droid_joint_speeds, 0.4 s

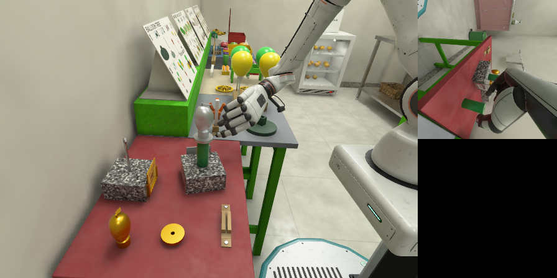R joints 63 35 118 -86 -83 -15, 483 -298 99, 82 -10 -57, 12 99 1, 36, tips 21 27 176, 22 106 178, 9 62 105, -14 57 94, -30 56 85. Torso joints 536. Base. Camera 553 452 506, -3 -85 -52, -100 1 4

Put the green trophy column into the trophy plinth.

[-0.10, 0.19, -0.39, -0.22, -0.24, 0.20, 0.74, 0.000, 0.000, 0.000, 0.000, 0.000, 0.000, 0.000, 0.000, 0.000, 0.000, 0.000, 0.000, 0.000, 0.000, 0.000, 0.000, 0.000, 0.000, 0.000]
